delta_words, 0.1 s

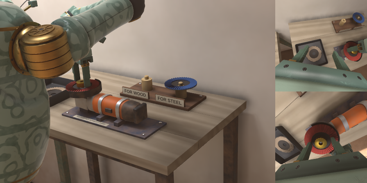R -227 523 1422, 0 100 0, 55 0 -83, 64. L -368 436 1574, 55 79 27, 44 0 -90, 80. Base. Camera 645, -3 38 93, 100 7 0

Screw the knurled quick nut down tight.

R left 1 ccw 6 close 36 L right 0 B500500500
